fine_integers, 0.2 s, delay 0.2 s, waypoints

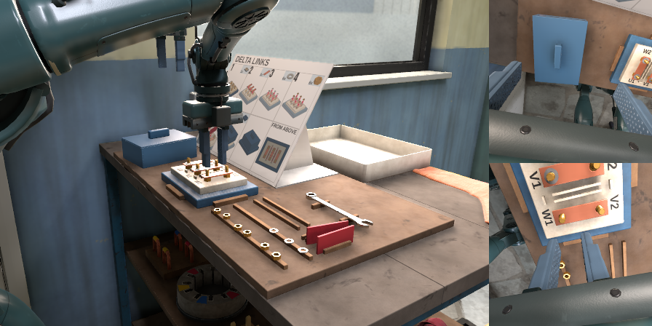R 452 2 102, 1 0 -100, 100 0 1, 26. L 499 320 266, 0 0 -100, 0 -100 0, 110. Base. Camera 79 -711 355, 50 81 -31, 85 -53 0
45248,171,10230,22158,22163,28,2566,49857,32042,26581,31408,7,2,11000,0,0,0

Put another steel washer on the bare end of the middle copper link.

45781,-9879,9712,22123,22134,25,2566,49900,31971,26566,31414,8,2,11000,-9,-16,1
